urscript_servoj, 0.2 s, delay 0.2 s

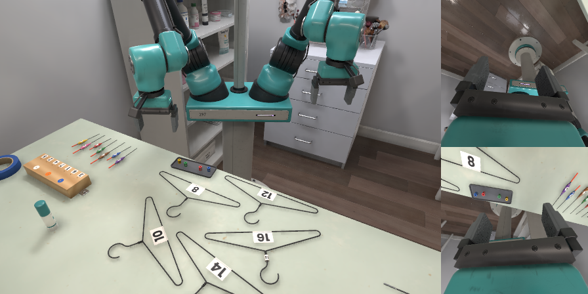R joints -10 28 111 -27 48 29, 577 -237 983, 0 0 -100, 0 -100 0, 94. L joints -10 16 119 -26 51 27, 503 271 1040, 0 0 -100, 0 -100 0, 88. Camera 1274 3 1409, -81 -6 -58, -6 100 -2
servoj([-0.1669, 0.4899, 1.9382, -0.4751, 0.8328, 0.5106]) # right
rq_move(0) # right
servoj([-0.1681, 0.2768, 2.0812, -0.4471, 0.8952, 0.4694]) # left
rq_move(17) # left

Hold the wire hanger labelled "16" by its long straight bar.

servoj([-0.1814, 0.4160, 1.9525, -0.4473, 0.8901, 0.7235]) # left
rq_move(174) # left
